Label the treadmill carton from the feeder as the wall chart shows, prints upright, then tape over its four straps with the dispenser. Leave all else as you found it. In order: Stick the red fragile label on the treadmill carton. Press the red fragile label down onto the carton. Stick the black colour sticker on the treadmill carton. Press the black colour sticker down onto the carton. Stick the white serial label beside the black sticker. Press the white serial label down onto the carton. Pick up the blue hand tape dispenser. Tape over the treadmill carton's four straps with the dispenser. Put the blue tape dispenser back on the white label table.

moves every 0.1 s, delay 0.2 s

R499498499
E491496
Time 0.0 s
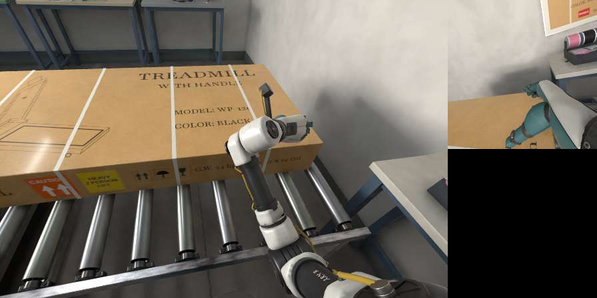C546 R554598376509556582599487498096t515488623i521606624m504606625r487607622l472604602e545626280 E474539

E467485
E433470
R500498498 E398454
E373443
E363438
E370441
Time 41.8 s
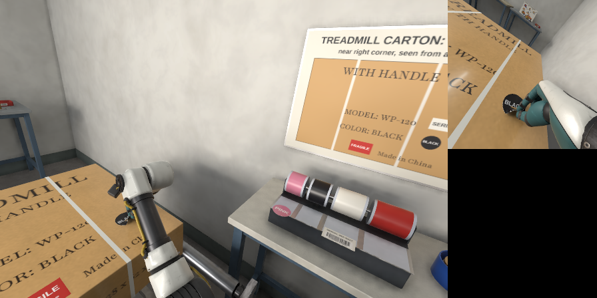C522 R434617382491600498427495569000t512539625i517549625m507545564r490542558l478541552e490607306 E458516

R499506497497500494500t501503499i500499499
R500505495t500501500i500503501
R501504494t500500499i499505501
R503504493t501502500i499502501
R504502493t502500500i499503500
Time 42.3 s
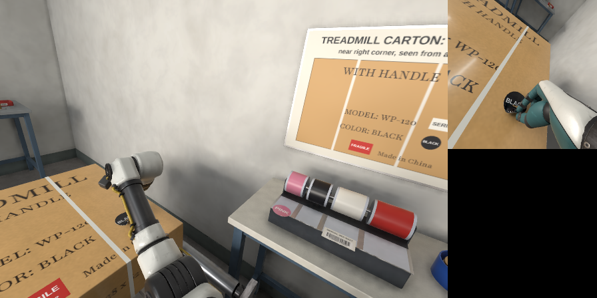C522 R433618382505599488428512568000t511535626i517549624m507545564r490542558l478541552e486597309 E458516

R505502493t504492500i499511500m500499503r500500502l500500502
Rt506489499i499515499m500499506r500500503
Rt506486499i498515499m500497505r500498506l501497503
Rt505485499i498514499m499500505l501498503
Rt502494500i498512500m499501504r500500502l501499503
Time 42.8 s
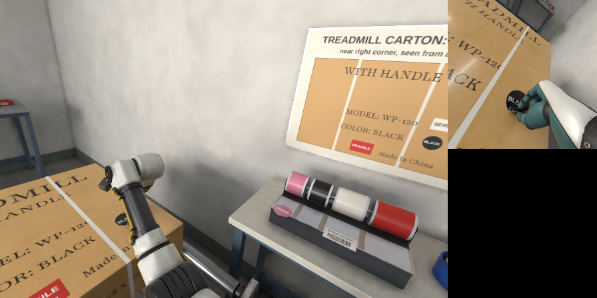C522 R435618380505599489428511568000t512537624i516558624m507544567r490542559l478541554e487600307 E458516

Rt500502501i499508501m500501504r500500502l500500502
Rt499505501r500500502l500500502
Ri499503502l500500502
Rt499502500i499502502
Ri499501502r500499501
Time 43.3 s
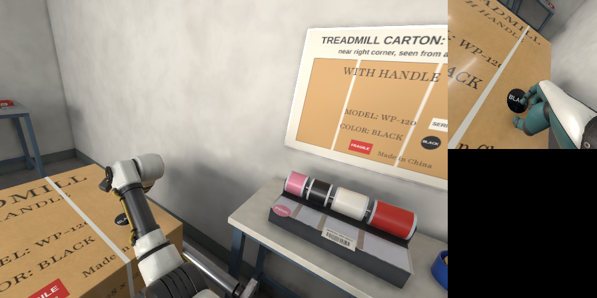C522 R435618380505599488428512568015t516527624i515570624m507543574r490541565l478539558e486600308 E458516

Ri499501502
Ri499501502
Ri500501501
Ri500501501
Ri500500501
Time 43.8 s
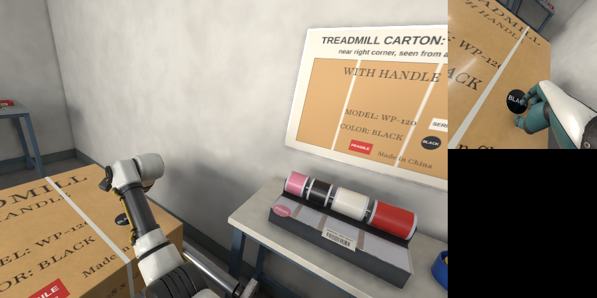C522 R435618380505599489428511568013t515528624i515568626m507543574r490540566l478539559e486600308 E458516

hold
R501502498500500501500i499500500
R501497500505499505500
R500492502510498510500
R500491504517497515500i500500499
R499493504521497519500
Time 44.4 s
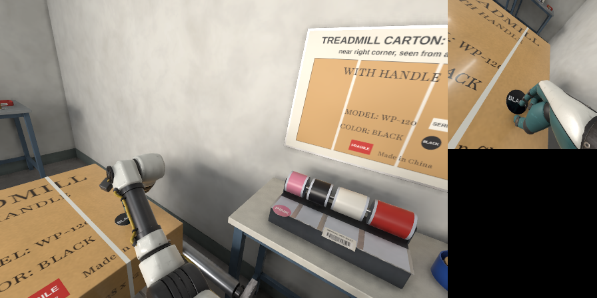C522 R435618380502599490427508568012t515528624i515566626m507543574r490540566l478539559e487602307 E458516

R500497504523496522500i500499499
R499499504521496521500
R500504502514497514500
R499508501
R498507501
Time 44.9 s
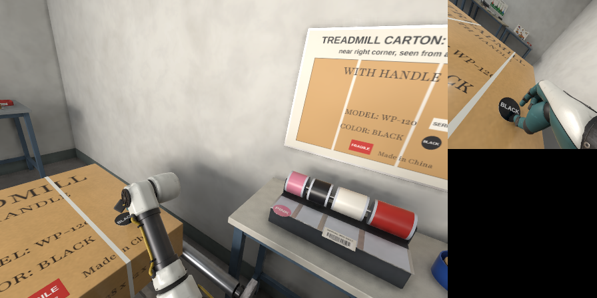C522 R433616384474594521427467560011t515528624i515565625m507543574r490540566l478539559e498618301 E458516

R496505502
R491504505
R486504509t499497501
R484503511
R485503510t499495501
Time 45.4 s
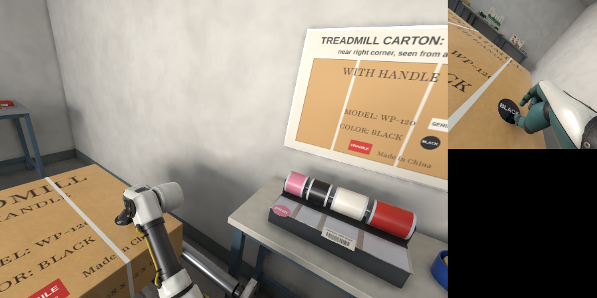C522 R431617386468591525429459557008t516531623i515565625m507543574r490540566l478539559e499620300 E458516

R488503507
R491502503t499494501
R492497498t499494502
R491493494t499494502
R490499490
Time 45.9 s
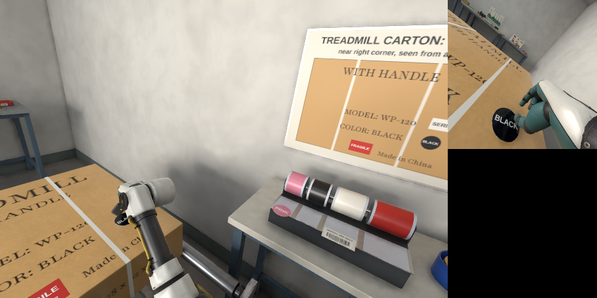C522 R425617390469592525429460557010t515529624i515565625m507543574r490540566l478539559e494615302 E458516

R493506489
R498508490t501501500
R502506492t503499500
R508505491
R513504487t504494501
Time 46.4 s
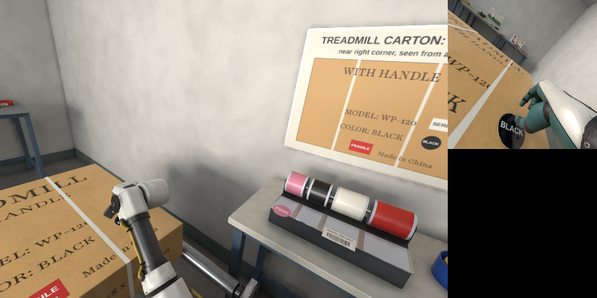C522 R423617387469591526429459557010t512530624i515565625m507543574r490540566l478539559e492616300 E458516

R518503485t503492501
R518502485t502490502
R514502489t501489502
R508501492t500489502
R500496493t499488502
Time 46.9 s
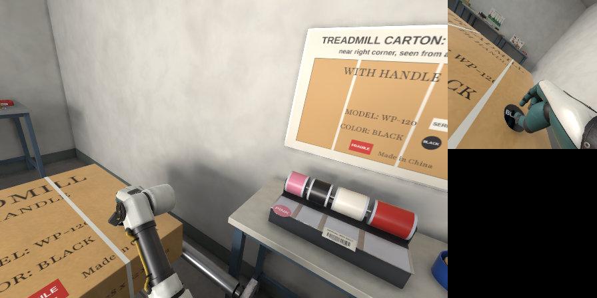C522 R429617382468591526429459557006t517533623i515565625m507543574r490540566l478539559e497621297 E458516

R494492492
R491498490t498489502
R492506490
R494508493t499497501
R493508498t501498501
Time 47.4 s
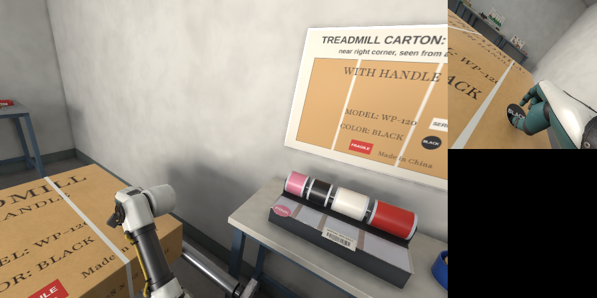C522 R428616378468591525429460557016t516523625i515565625m507543574r490540566l478539559e496622295 E458516

R489507504t504497501
R485507509t505499501
R483507511
R483507511t504499500
R488506508
